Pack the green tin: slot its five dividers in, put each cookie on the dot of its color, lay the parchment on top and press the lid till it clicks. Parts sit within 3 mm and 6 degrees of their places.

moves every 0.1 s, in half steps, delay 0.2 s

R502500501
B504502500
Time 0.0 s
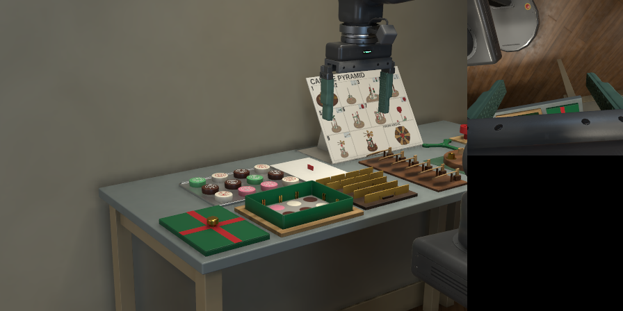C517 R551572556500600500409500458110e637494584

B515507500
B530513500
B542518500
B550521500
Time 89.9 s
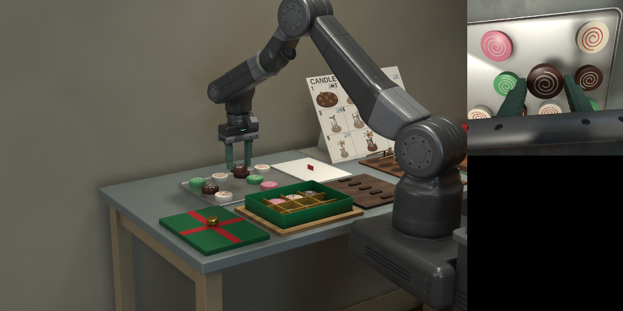C517 R503651727500600501415500447050e542532664

R558498418
R558498418
R559498417
R559498417
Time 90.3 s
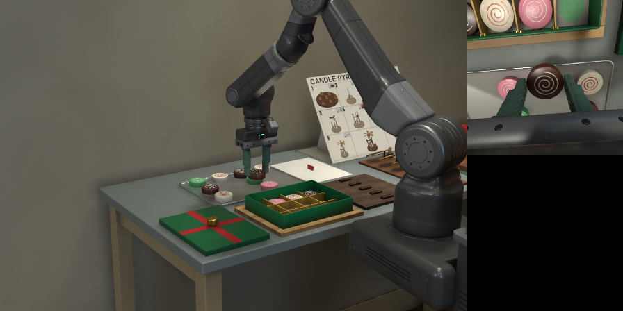C517 R514651711500600501415500447050e547524657

R558500418
R553502424
R545506434
R531512455
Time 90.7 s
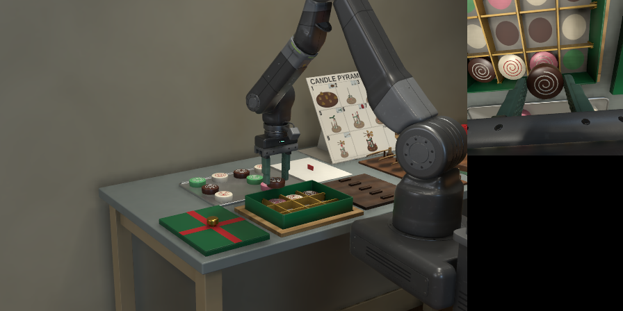C517 R526651694500600501415500447050e552515649

R517518475
R507526491
R505528497
R504518498
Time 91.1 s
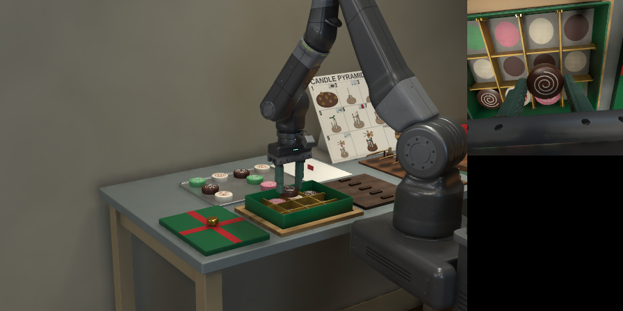C517 R533654683500600501415500447050e552514646

hold
R501498498
hold
R500500500
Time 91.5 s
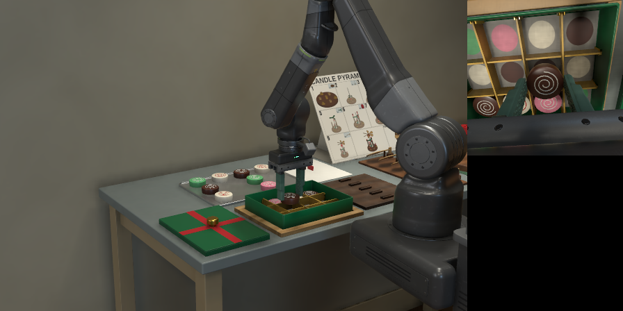C517 R533658683500600500415500447050e551515647

R501506498
R503512500
R503516500
R501518498
R501516498
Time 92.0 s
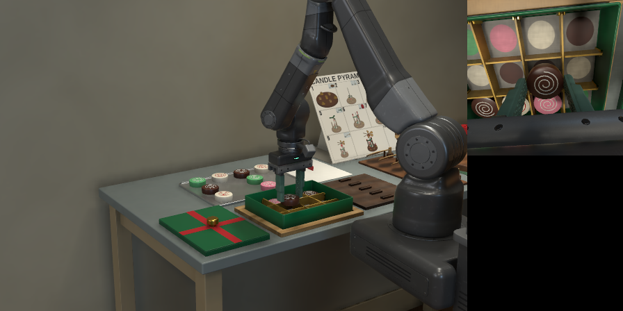C517 R533660683500600500415500447050e549517649

R501512498500500500504
R503506500
hold
hold
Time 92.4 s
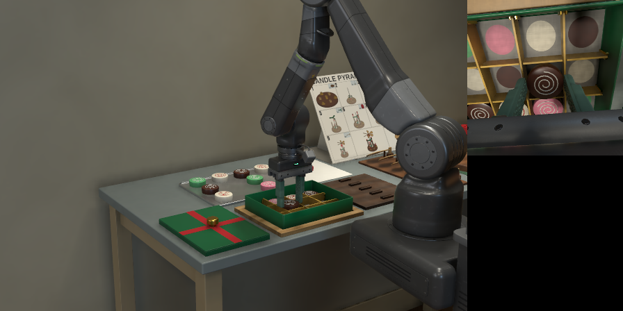C517 R533663683500600500415500447050e547519650

hold
hold
R501470498
R500444500500500500508
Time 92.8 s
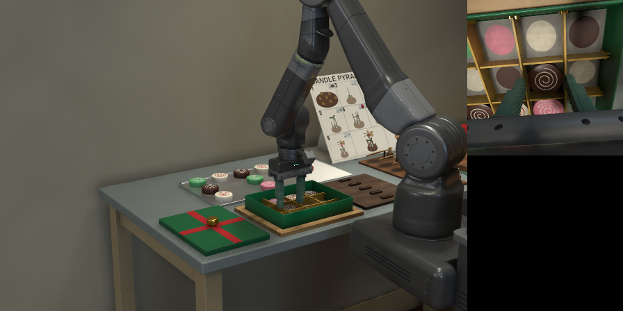C517 R533663683500600500415500447054e547519650

R489446507
R474466520
R451482543
R432490556
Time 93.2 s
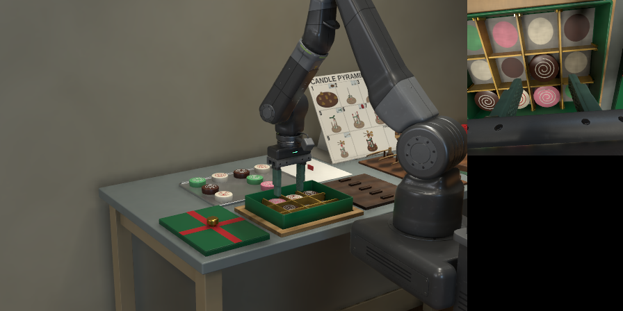C517 R531654685500600500415500447062e552514646

R423496564
R422500563
R423500564
R422498563
